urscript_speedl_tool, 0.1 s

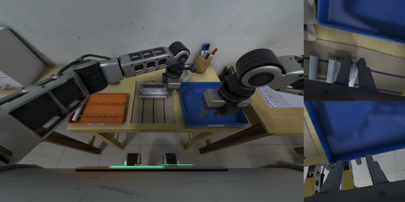R 217 346 172, 0 100 0, 100 0 -1, 45. L 90 406 327, 0 100 0, 0 0 -100, 16. Base. Head 0 56. Camera 441, 0 83 56, 100 0 0

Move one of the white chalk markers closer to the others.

speedl(in_tool([0.000, 0.000, 0.000, 0.00, 0.00, 0.00]), a=5) # right
rq_move(150) # right
speedl(in_tool([-0.002, -0.006, 0.005, 0.00, 0.00, 0.00]), a=5) # left
rq_move(232) # left
set_base([0.000, 0.000, 0.00])
set_head([0.00, 0.00])
